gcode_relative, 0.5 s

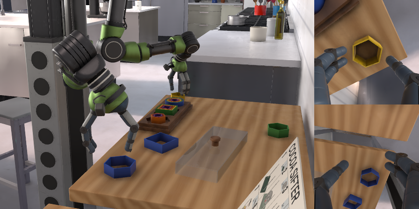R 290 -472 967, 0 1 -100, -96 -26 0, 68, tips 0 -43 145, 12 42 147, -12 42 147. L 230 425 872, 0 0 -100, -79 62 0, 73, tips 0 46 146, 12 -45 147, -12 -44 147. Base. Camera 653 -1268 1336, -28 91 -29, 96 30 0

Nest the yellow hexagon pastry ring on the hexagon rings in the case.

T1 G91 G1 X0.0 Y0.0 Z0.0 A0.0 B0.0 C0.0 S68.9
T2 G91 G1 X-0.8 Y0.5 Z-14.4 A0.0 B0.0 C0.0 S62.3
T2 M100 (thumb) 0.0 -6.4 0.0
T2 M100 (index) 0.0 5.9 -0.1
T2 M100 (middle) 0.0 6.3 0.0
